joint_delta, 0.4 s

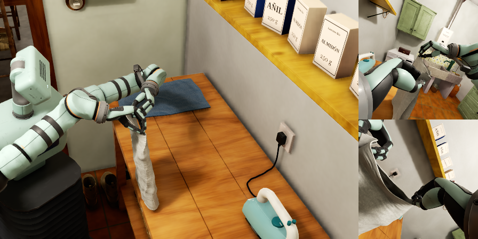R joints 125 39 -61 97 80 -68 57, 526 137 1197, 55 27 -79, 40 75 53, 0, tips 11 37 104, 18 44 106, 3 42 105. L joints 12 87 38 125 148 -51 63, 405 217 1164, -12 -94 -31, -98 17 -13, 2, tips 14 -35 102, 17 -50 105, 4 -49 105. Torso joints 146. Camera 1198 -520 1924, -50 63 -59, 76 64 4

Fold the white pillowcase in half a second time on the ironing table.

Rt503508497i499493497m500498499 L500500501500500499501498t501486494i500513495m499505498
